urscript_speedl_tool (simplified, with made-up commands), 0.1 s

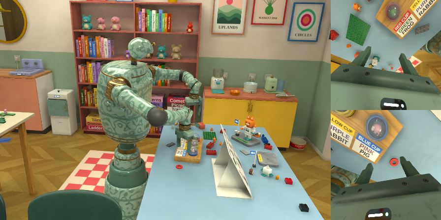R 121 709 1381, 0 100 0, 61 0 -79, 77. L 201 619 1720, -1 100 5, -97 0 -23, 80. Base. Camera 1590, 1 33 95, 100 -2 0

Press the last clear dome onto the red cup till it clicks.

right: speedl(in_tool([-0.052, 0.022, -0.053, 0.00, 0.00, 0.00]), a=5)
right: rq_move(71)
left: speedl(in_tool([0.000, 0.000, 0.000, 0.00, 0.00, 0.00]), a=5)
left: rq_move(69)
set_base([0.000, 0.000, 0.00])
